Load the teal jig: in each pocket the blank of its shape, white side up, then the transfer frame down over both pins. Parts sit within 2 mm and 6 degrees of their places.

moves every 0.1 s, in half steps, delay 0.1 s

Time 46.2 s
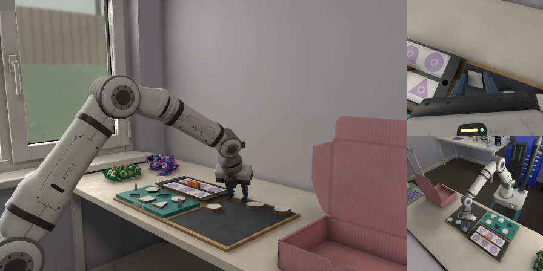C509 R529597539520585548593500463033e449510458

hold
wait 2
R500482500
R494464500
R477442501500496500500
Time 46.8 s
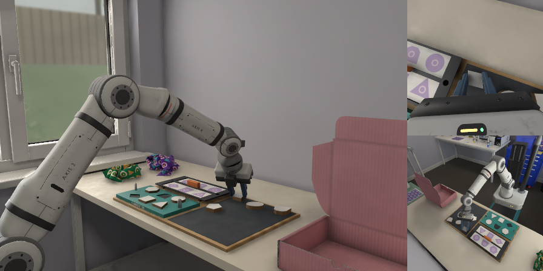C509 R528594539520585548593499463032e448509458

R452438503500492500500
R420456506500486500500
R393484509500482500500
R380500511499480501500
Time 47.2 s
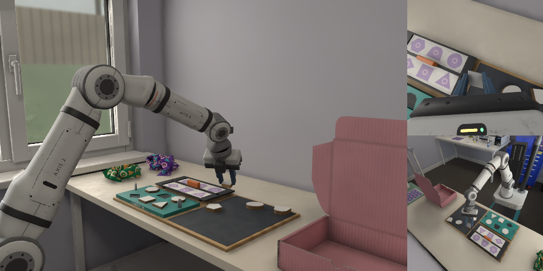C509 R514585540516585550596499471032e438502454

R379500510499480501500
R379500510500480500500
R380500508501480501500
R380498508500478503500
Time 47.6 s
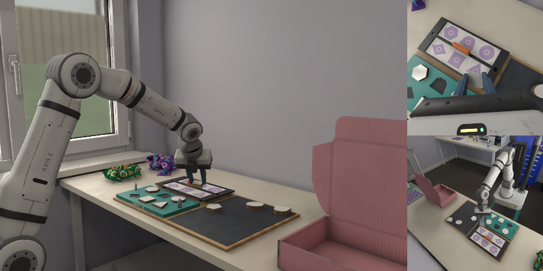C509 R489585542509585551599499484032e426496449

R382500510499478501500
R380500511500480500500
R379500510500480500500
R380500508500480503500
